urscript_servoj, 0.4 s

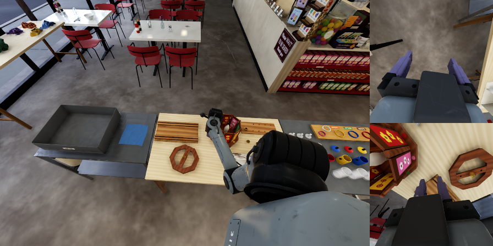R joints -2 2 52 94 31 -96 107, 231 -586 194, 0 0 -100, 18 98 0, 30. L joints -27 16 -20 135 -4 -95 29, 277 168 290, 18 0 -98, 0 -100 0, 94. Torso joints 699. Base. Head -66 55. Camera 190 -66 1021, 24 -52 -82, -91 -41 0
servoj([-0.0377, 0.0395, 0.9056, 1.6455, 0.5417, -1.6671, 1.8737]) # right
rq_move(174) # right
servoj([-0.4626, 0.2733, -0.3500, 2.3578, -0.0708, -1.6656, 0.5122]) # left
rq_move(0) # left
set_torso([0.699])
set_base([0.000, 0.000, 0.0000])
set_head([-1.1495, 0.9582])

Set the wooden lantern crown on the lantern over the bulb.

servoj([-0.0448, -0.0381, 0.7306, 1.6320, 0.4731, -1.5721, 1.7947]) # right
servoj([-0.4632, 0.2725, -0.3493, 2.3580, -0.0705, -1.6649, 0.5109]) # left
